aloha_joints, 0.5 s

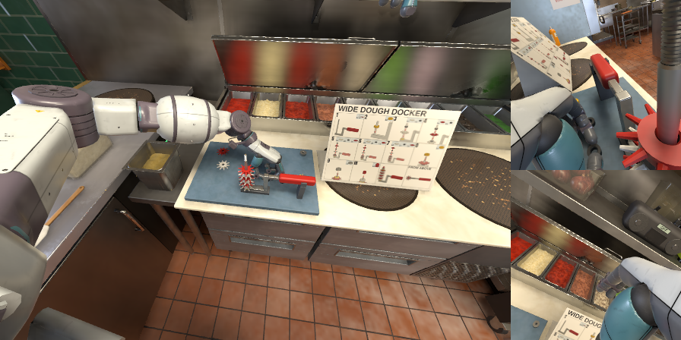R joints 112 35 -53 102 68 -111 54, 682 -125 1461, 0 0 -100, 100 0 0, 119, tips 21 -14 152, 30 130 154, 6 130 155. L joints 98 45 -105 93 126 -48 -48, 628 88 923, -27 -10 -96, -17 98 -5, 6, tips 24 -37 133, 27 -73 135, 9 -54 89. Torso joints 527. Base. Head 14 48. Camera 156 20 1501, 65 17 -74, 25 -97 0
[1.711, 0.779, -1.832, 1.626, 2.208, -0.832, -0.841, 0.05, 0.024, -0.037, 0.133, 0.027, -0.073, 0.135, 0.009, -0.054, 0.089, 1.950, 0.614, -0.917, 1.779, 1.184, -1.946, 0.946, 1.00, 0.021, -0.014, 0.152, 0.030, 0.130, 0.154, 0.006, 0.130, 0.155, 0.527, 0.000, 0.000, 0.000, 0.253, 0.833]

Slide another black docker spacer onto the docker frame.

[1.848, 0.853, -1.885, 1.759, 2.155, -0.721, -0.551, 0.00, 0.025, -0.041, 0.132, 0.028, -0.069, 0.134, 0.009, -0.054, 0.083, 1.950, 0.613, -0.917, 1.778, 1.183, -1.945, 0.946, 1.00, 0.021, -0.014, 0.152, 0.030, 0.130, 0.154, 0.006, 0.130, 0.155, 0.527, 0.000, 0.000, 0.000, 0.252, 0.830]
